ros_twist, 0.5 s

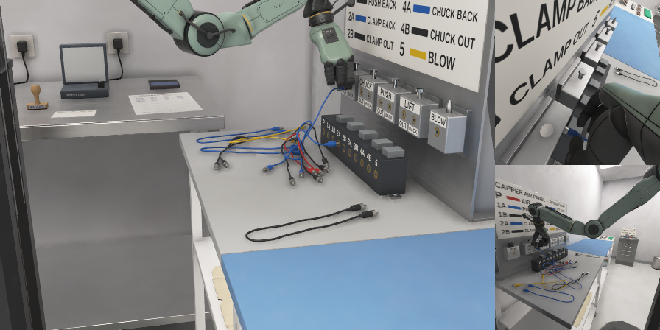R 743 174 172, 21 30 -93, 5 -95 -30, 8, tips 22 37 129, 24 76 131, 8 52 89, -13 48 79. Base. Camera 219 -1326 477, 17 93 -32, 98 -18 -1

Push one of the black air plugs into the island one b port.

twist: {linear: {x: -0.173, y: -0.034, z: -0.002}, angular: {x: -0.01, y: -0.14, z: 0.15}}
gripper: {position: 0.007}
thumb: {thumb_x: -0.001, thumb_y: -0.003, thumb_z: 0.001}
index: {index_x: -0.003, index_y: 0.005, index_z: 0.001}
middle: {middle_x: 0.000, middle_y: 0.000, middle_z: 0.003}
ring: {ring_x: 0.000, ring_y: 0.000, ring_z: 0.003}
cmd_vel: {linear: {x: 0.000, y: 0.000}, angular: {z: 0.000}}
